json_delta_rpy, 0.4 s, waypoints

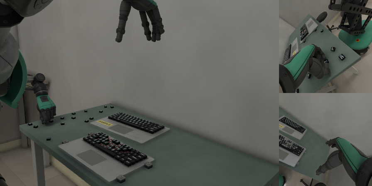R 418 -265 454, 0 0 -100, 100 0 0, 96, tips 15 -12 123, 21 106 124, 4 106 125, -13 107 122, -28 104 102. L 430 391 1, 0 -2 -100, 13 99 -2, 6, tips 18 -31 106, 18 -59 108, 6 -44 74, -10 -40 66, -22 -39 60. Base. Camera -89 -810 500, 67 69 -26, 72 -69 2

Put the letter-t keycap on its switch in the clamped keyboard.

{"right": {"position": {"x": -0.1, "y": 0.1, "z": 0.1}, "rotation": {"roll": -0.2, "pitch": -0.1, "yaw": -0.1}}, "left": {"position": {"x": 0.4, "y": -0.5, "z": 3.8}, "rotation": {"roll": 0.2, "pitch": 0.2, "yaw": 0.4}, "grip": 0.03, "thumb": {"thumb_x": 0.1, "thumb_y": -1.3, "thumb_z": 0.0}, "index": {"index_x": 0.5, "index_y": 2.1, "index_z": -0.1}, "middle": {"middle_x": 0.0, "middle_y": 0.0, "middle_z": -2.0}, "ring": {"ring_x": 0.0, "ring_y": 0.0, "ring_z": -2.5}, "little": {"little_x": 1.0, "little_y": 0.0, "little_z": -1.5}}, "base": {"forward": 0.1, "left": -0.2, "turn_left": 0.0}}
